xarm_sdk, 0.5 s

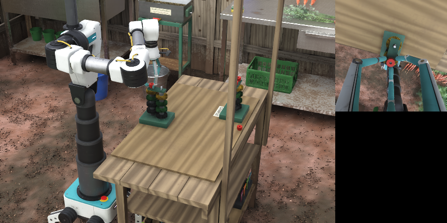R 320 113 215, 0 0 -100, -25 -97 0, 32, tips 0 -23 200, 20 11 199, -20 11 199. Base. Camera 1214 -1782 1290, -34 79 -51, 92 39 0
arm.set_servo_cartesian([320.2, 113.0, 214.7, 179.9, 0.2, -14.2])
arm.set_gripper_position(157)
arm.move_thumb(0.0, -22.8, 199.7)
arm.move_index(19.5, 11.1, 199.0)
arm.move_middle(-19.6, 11.2, 199.4)
base.move(0.0, 0.0, 0.0)

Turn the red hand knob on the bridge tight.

arm.set_servo_cartesian([320.2, 113.7, 214.5, 180.0, 0.2, 12.6])
arm.set_gripper_position(158)
arm.move_thumb(0.0, -22.7, 199.7)
arm.move_index(19.6, 11.2, 199.0)
arm.move_middle(-19.4, 11.1, 199.3)
base.move(0.0, 0.1, 0.0)
